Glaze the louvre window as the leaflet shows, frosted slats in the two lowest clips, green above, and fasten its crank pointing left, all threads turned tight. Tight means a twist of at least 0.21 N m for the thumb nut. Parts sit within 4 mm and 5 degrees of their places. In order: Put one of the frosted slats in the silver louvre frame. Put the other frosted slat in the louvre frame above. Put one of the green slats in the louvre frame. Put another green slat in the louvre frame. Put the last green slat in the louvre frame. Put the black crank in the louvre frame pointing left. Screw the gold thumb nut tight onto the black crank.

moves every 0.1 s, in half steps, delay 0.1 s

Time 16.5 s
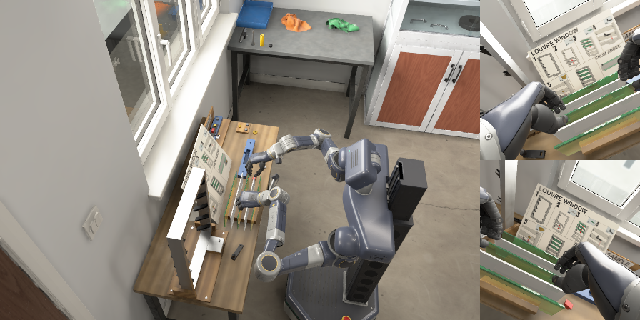C548 R507863555477595478404481519011t515534625i521559625m504560625r488560622l472562609e598857607 L499863513487595529596519481010t515466624i521441625m504441625r488440622l472438609e517828415

R503550497 L502552499e499524496
R503540497 L503542497
R502534499 L502534499
R502528499t500505500i500497500m500496500r500495500l500496500 L500528497t500496500i500503500m500504500r500505500l500504500
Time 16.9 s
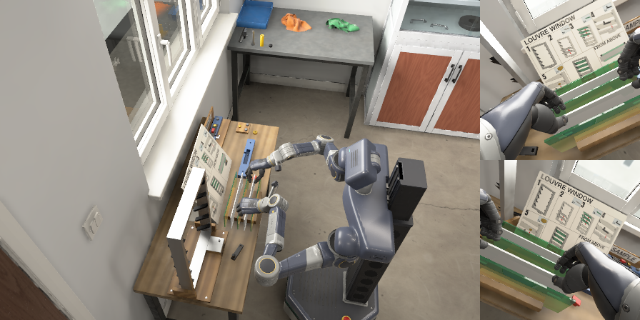C548 R508874555476595478404480520011t515534625i521559625m504560625r488560622l472562609e603864604 L499874513487595529596519480010t515466624i521441625m504441625r488440622l472438609e517833415

R502516499t500506500i500496500m500495500r500494500l500495500 L502516499t500495500i500504500m500505500l500505500
Rm500496501r500494500l500495500 Lt500495500i500504500m500504500r500506500l500505500
R500500500t500502500i500496500m500496500r500494500l500495500 Lt500495500i500504500m500505500r500506500l500505500
Rt500502499i500499500m500499500r500499499l500495500 Lt501493498i500503499m500502499l500505500
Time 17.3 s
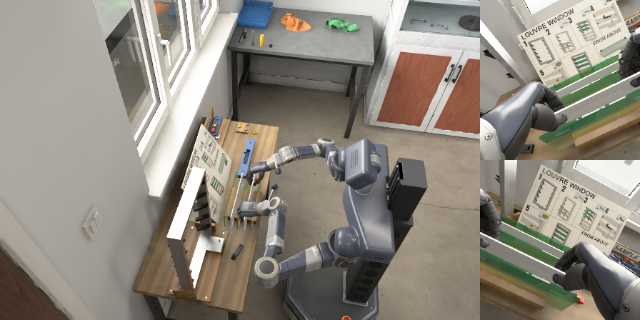C548 R508877555476595478404480520003t515538625i521556625m504555626r487555622l472557609e604865604 L499877513487595529596519480003t515462625i521444625m504445626r487445622l472443609e517835415

Rt502518493i499493497m500497498r500497499 L502500499t503477490i499511496m500506497r501504498
Rt504534484i499486494m500493496r501495498 Lt505463479i499517491m501509494r501507497
Rt506543474i499481490m501490494r501494498l501497499 Lt506460475i499519490m501510494l501503499
Rt506542475r501493497 Lt506460476i497520490m501512494r501507497l501504499
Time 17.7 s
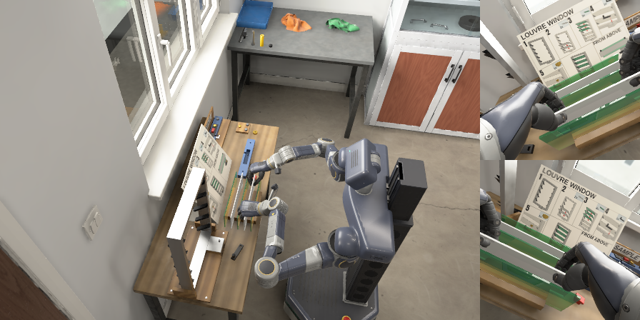C548 R508877555476595478404480520000t515540624i521554625m504554625r487553622l472554610e604865604 L499877512487595529596519480000t516460624i524446625m504446625r487447622l472445610e517835415

R502488499i499481490m501490494l502496499 L502488499r501507497
R500468500t506540476 L500468497r501508496l502504499
R502442499500502500500 L502442499m500511494
R502416499m500490495e466442518 L502416499e500452503
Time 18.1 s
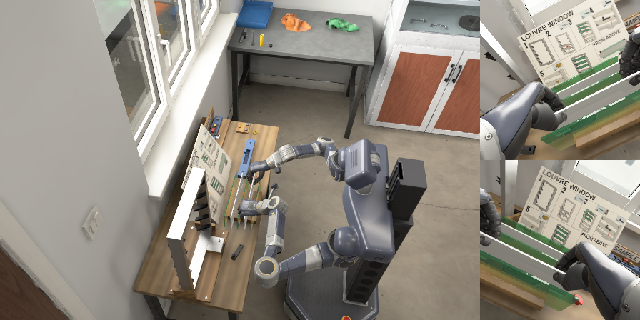C548 R508873555477595478404481519000t515540624i521554625m505554625r487553622l472554610e601861605 L499873513488595529596519480000t516460624i522446625m505447625r487447622l472446610e517832415

R500398497e461428519 L500398497e503440503
R502388496e458422515 L502388496e504442502
R498396476501502507500e453430506 L498396476502498506500e511452483
R491418442501502517500e444444495 L491418442504498517500e523472444
